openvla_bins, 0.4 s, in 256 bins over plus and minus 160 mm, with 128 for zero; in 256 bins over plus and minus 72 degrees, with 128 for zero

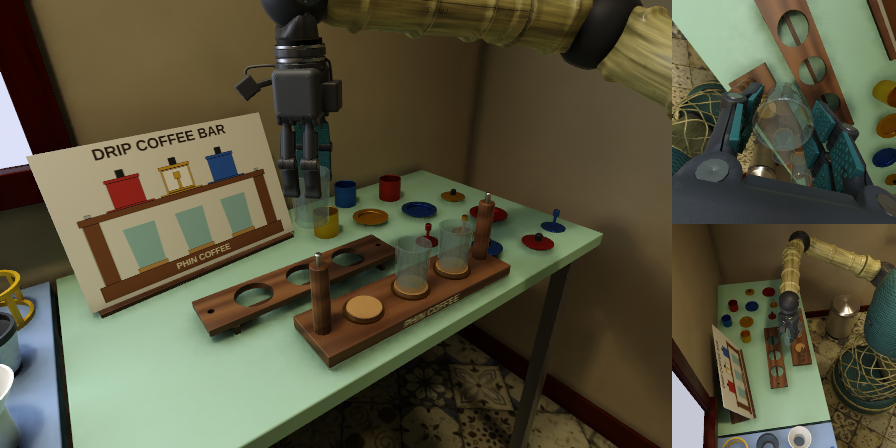R -39 -66 570, 3 89 45, 20 -45 87, 54. Camera 433, -3 -89 -45

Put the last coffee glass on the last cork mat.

177 177 123 128 125 127 113
